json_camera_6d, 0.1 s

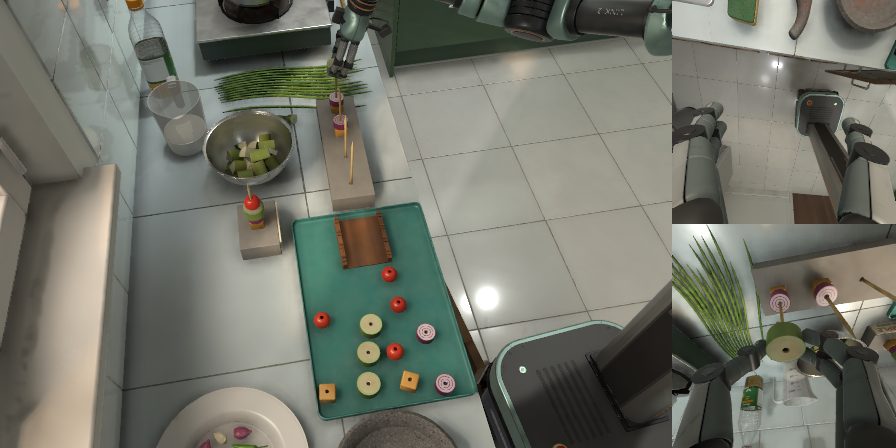R 0 -363 1253, -33 58 74, 4 80 -60, 33, tips 0 -25 145, 12 27 146, -12 25 146. L 384 388 613, 3 56 83, -25 -80 55, 126, tips 0 75 145, 12 -74 147, -12 -74 147. Base. Camera 1014, -3 -56 -82
{"right": {"position": [0.000, -0.363, 1.253], "rotation": [0.941, 0.170, 0.291, 0.042, 0.798, -0.602], "gripper": 0.033, "thumb": [0.000, -0.025, 0.145], "index": [0.012, 0.027, 0.146], "middle": [-0.012, 0.025, 0.146]}, "left": {"position": [0.384, 0.388, 0.613], "rotation": [-0.969, 0.219, -0.117, -0.247, -0.797, 0.551], "gripper": 0.126, "thumb": [0.000, 0.075, 0.145], "index": [0.012, -0.074, 0.147], "middle": [-0.012, -0.074, 0.147]}, "base": [0.000, 0.000, 0.000]}

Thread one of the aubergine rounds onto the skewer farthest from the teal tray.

{"right": {"position": [0.002, -0.344, 1.282], "rotation": [0.945, 0.165, 0.282, 0.041, 0.796, -0.604], "gripper": 0.018, "thumb": [0.000, -0.009, 0.139], "index": [0.012, 0.013, 0.142], "middle": [-0.012, 0.012, 0.143]}, "left": {"position": [0.382, 0.387, 0.614], "rotation": [-0.969, 0.220, -0.115, -0.247, -0.795, 0.554], "gripper": 0.126, "thumb": [0.000, 0.075, 0.145], "index": [0.012, -0.074, 0.147], "middle": [-0.012, -0.074, 0.147]}, "base": [0.000, 0.000, 0.000]}
